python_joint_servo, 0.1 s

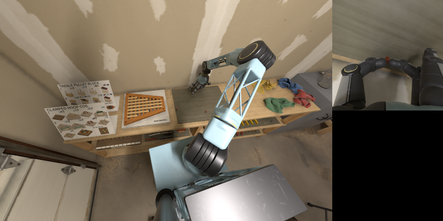R joints 53 64 35 83 -43 48 -101, 721 -395 53, 0 1 -100, -14 99 1, 5, tips 0 -15 158, 30 104 173, 0 13 160, -30 99 174. Torso joints 652. Base. Head -16 57. Camera 7 184 929, 52 -15 -84, -27 -96 0
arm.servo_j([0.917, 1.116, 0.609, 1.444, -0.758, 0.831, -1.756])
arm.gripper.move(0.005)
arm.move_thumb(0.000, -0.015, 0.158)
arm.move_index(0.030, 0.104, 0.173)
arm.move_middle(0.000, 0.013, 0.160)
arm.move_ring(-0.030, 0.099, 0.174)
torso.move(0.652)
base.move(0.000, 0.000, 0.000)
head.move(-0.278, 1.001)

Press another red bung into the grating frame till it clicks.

arm.servo_j([0.924, 1.049, 0.630, 1.502, -0.741, 0.847, -1.762])
arm.gripper.move(0.000)
arm.move_thumb(0.000, -0.012, 0.156)
arm.move_index(0.030, 0.108, 0.169)
arm.move_middle(0.000, 0.007, 0.157)
arm.move_ring(-0.030, 0.096, 0.176)
